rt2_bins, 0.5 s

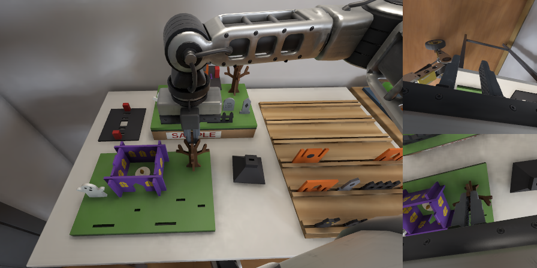R 370 -79 113, 0 0 -100, -27 -96 0, 5. L 331 401 167, 0 0 -100, 97 -26 0, 34. Base. Head -17 50. Camera 114 -22 438, 61 -19 -77, -29 -96 0

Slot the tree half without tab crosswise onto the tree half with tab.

0 128 128 122 128 128 128 255 128 128 128 128 128 128 176 128 128 128 128 128
